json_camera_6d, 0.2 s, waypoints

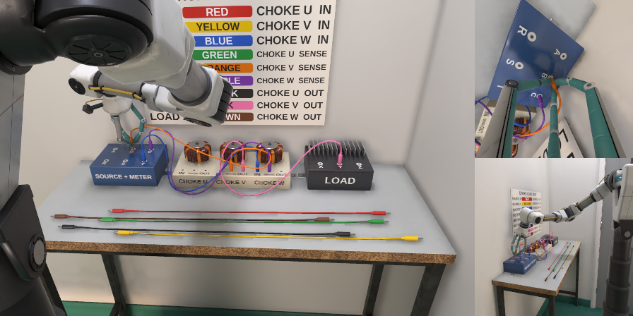R -337 -54 1157, 4 65 76, 6 -76 65, 5, tips 0 -11 198, 6 5 199, -7 5 199. Base. Camera 616, -3 -87 -50
{"arm": {"position": [-0.337, -0.054, 1.157], "rotation": [-0.997, -0.025, 0.068, 0.064, -0.757, 0.650], "gripper": 0.005, "thumb": [0.000, -0.011, 0.198], "index": [0.006, 0.005, 0.199], "middle": [-0.007, 0.005, 0.199]}, "base": [0.000, 0.000, 0.000]}

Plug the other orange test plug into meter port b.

{"arm": {"position": [-0.336, -0.044, 1.160], "rotation": [-0.997, -0.025, 0.068, 0.063, -0.755, 0.652], "gripper": 0.013, "thumb": [0.000, 0.005, 0.192], "index": [-0.015, -0.009, 0.188], "middle": [0.015, -0.008, 0.189]}, "base": [0.000, 0.000, 0.000]}
